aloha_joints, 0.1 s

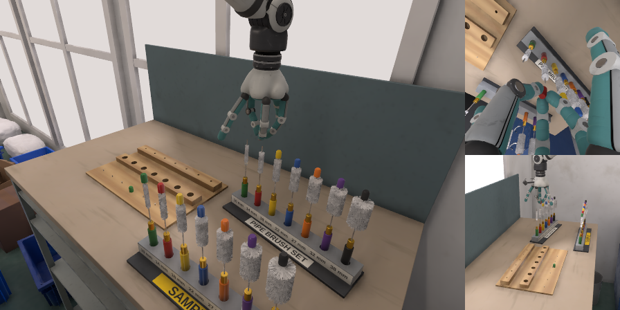R joints 0 43 77 0 60 90, 702 -3 255, 0 0 -100, 0 -100 0, 8, tips 0 -11 146, 89 -29 145, 7 10 146, -7 10 147, -93 -30 144. Torso joints 841. Base. Camera 288 -454 517, 52 71 -47, 81 -58 2
[0.003, 0.755, 1.342, -0.005, 1.045, 1.573, 0.05, 0.000, -0.011, 0.146, 0.089, -0.029, 0.145, 0.007, 0.010, 0.146, -0.007, 0.010, 0.147, -0.093, -0.030, 0.144, 0.841, 0.000, 0.000, 0.000]

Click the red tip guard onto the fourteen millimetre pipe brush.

[0.003, 0.759, 1.344, -0.009, 1.036, 1.575, 0.00, 0.000, -0.002, 0.141, 0.089, -0.029, 0.145, 0.003, 0.003, 0.142, -0.002, 0.004, 0.142, -0.093, -0.030, 0.144, 0.841, 0.000, 0.000, 0.000]
